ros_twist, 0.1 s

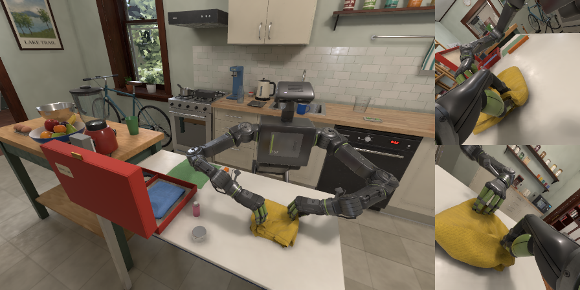R 497 -126 856, 15 40 -91, 30 85 42, 0, tips 13 45 123, 21 45 124, 2 52 128, -13 47 121, -28 49 109. L 428 16 828, -12 -35 -93, 30 88 -37, 2, tips 15 -35 124, 21 -52 126, 6 -52 126, -13 -45 120, -28 -49 109. Base. Camera 1088 -211 1469, -88 -14 -45, -17 99 1

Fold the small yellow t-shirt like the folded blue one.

right_twist: {linear: {x: -0.006, y: -0.033, z: -0.025}, angular: {x: 0.15, y: -0.04, z: -0.02}}
right_gripper: {position: 0.000}
right_thumb: {thumb_x: 0.000, thumb_y: 0.000, thumb_z: 0.000}
right_index: {index_x: 0.000, index_y: 0.000, index_z: 0.000}
right_middle: {middle_x: 0.000, middle_y: 0.000, middle_z: 0.000}
right_ring: {ring_x: 0.000, ring_y: 0.000, ring_z: 0.000}
right_little: {little_x: 0.000, little_y: 0.000, little_z: 0.000}
left_twist: {linear: {x: 0.000, y: 0.000, z: 0.000}, angular: {x: 0.00, y: 0.00, z: 0.00}}
left_gripper: {position: 0.000}
left_thumb: {thumb_x: 0.000, thumb_y: 0.000, thumb_z: 0.000}
left_index: {index_x: 0.000, index_y: 0.000, index_z: 0.000}
left_middle: {middle_x: 0.000, middle_y: 0.000, middle_z: 0.000}
left_ring: {ring_x: 0.000, ring_y: 0.000, ring_z: 0.000}
left_little: {little_x: 0.000, little_y: 0.000, little_z: 0.000}
cmd_vel: {linear: {x: 0.000, y: 0.000}, angular: {z: 0.00}}
